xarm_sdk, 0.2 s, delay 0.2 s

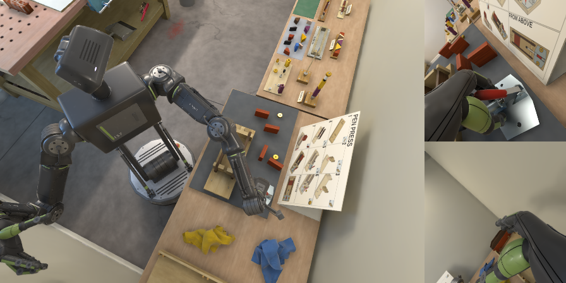R 375 -320 423, 47 88 -9, 88 -47 5, 96, tips 15 -12 123, 21 106 124, 4 106 125, -13 107 122, -28 104 102. L 595 317 31, 0 0 -100, 43 -90 0, 22, tips 15 -27 124, 23 -63 125, 6 -64 125, -10 -40 66, -21 -39 60. Base. Camera 632 49 1030, -33 22 -92, 59 81 -2
right.set_servo_cartesian([374.8, -320.2, 422.7, 151.6, -84.3, 90.1])
right.set_gripper_position(850)
right.move_thumb(14.9, -12.0, 123.1)
right.move_index(21.1, 105.6, 124.2)
right.move_middle(3.9, 106.3, 125.3)
right.move_ring(-12.5, 106.7, 121.6)
right.move_little(-28.1, 104.4, 102.2)
left.set_servo_cartesian([595.4, 316.7, 30.7, -179.9, -0.2, 25.2])
left.set_gripper_position(191)
left.move_thumb(15.1, -27.0, 124.2)
left.move_index(23.4, -63.4, 125.4)
left.move_middle(6.1, -63.7, 125.3)
left.move_ring(-9.7, -40.3, 66.3)
left.move_little(-21.3, -39.2, 59.6)
base.move(0.0, 0.0, 0.0)

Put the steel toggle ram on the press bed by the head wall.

right.set_servo_cartesian([374.9, -319.9, 422.8, 151.1, -84.2, 90.6])
left.set_servo_cartesian([595.2, 317.1, 29.8, -179.8, -0.2, 25.2])
left.set_gripper_position(101)
left.move_thumb(15.2, -33.1, 124.3)
left.move_index(23.4, -60.4, 125.6)
left.move_middle(6.1, -58.5, 125.0)
left.move_ring(-9.8, -40.0, 65.8)
left.move_little(-21.2, -39.2, 59.0)
base.move(-0.1, 0.3, 0.0)
